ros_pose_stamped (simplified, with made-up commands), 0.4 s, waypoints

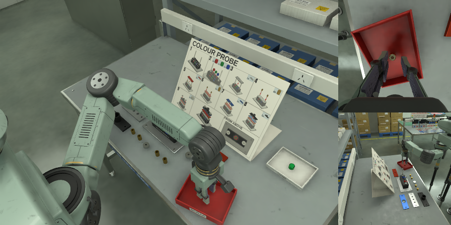R 557 -146 44, 0 0 -100, 100 -2 0, 29. Base. Camera 267 -413 820, 41 56 -72, 73 -67 -11
pose: {position: {x: 0.5573, y: -0.1457, z: 0.0444}, orientation: {x: -0.713, y: -0.701, z: -0.001, w: 0.001}}
gripper: {position: 0.0293}
base: {forward: 0.0000, left: 0.0000, turn_left: 0.000}

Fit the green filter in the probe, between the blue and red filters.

pose: {position: {x: 0.6312, y: -0.1812, z: 0.0802}, orientation: {x: -0.714, y: -0.700, z: 0.000, w: 0.001}}
base: {forward: -0.0001, left: 0.0000, turn_left: 0.000}
